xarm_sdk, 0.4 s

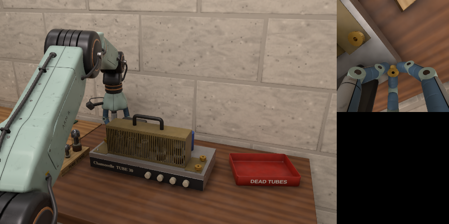R 605 207 953, 1 1 -100, 90 44 1, 14, tips 0 -15 147, 14 8 147, -12 7 146. Base. Camera -232 -325 1408, 87 34 -37, 37 -93 0
arm.set_servo_cartesian([605.1, 206.9, 952.9, 179.5, -0.2, 115.8])
arm.set_gripper_position(84)
arm.move_thumb(0.0, -15.2, 146.6)
arm.move_index(13.7, 7.7, 146.7)
arm.move_middle(-12.2, 7.4, 145.7)
base.move(0.0, 0.0, 0.0)

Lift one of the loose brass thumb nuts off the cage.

arm.set_servo_cartesian([604.9, 206.9, 952.9, 179.5, -0.1, 115.9])
arm.set_gripper_position(140)
arm.move_thumb(0.0, -20.3, 146.6)
arm.move_index(18.5, 10.3, 147.0)
arm.move_middle(-17.3, 10.0, 145.9)
